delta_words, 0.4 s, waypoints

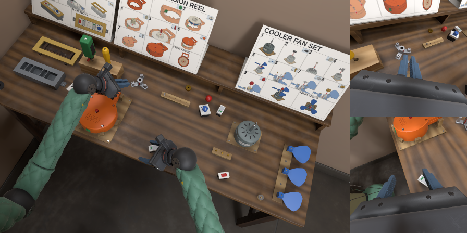R -15 1100 358, -63 69 36, 50 1 86, 72. L -123 1085 659, 66 60 45, 56 1 -83, 8. Base. Camera 1201, 8 90 42, 100 -9 0

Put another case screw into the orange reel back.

R left 1 L left 72 down 8 away 1 ccw 1 close 8 B500500500
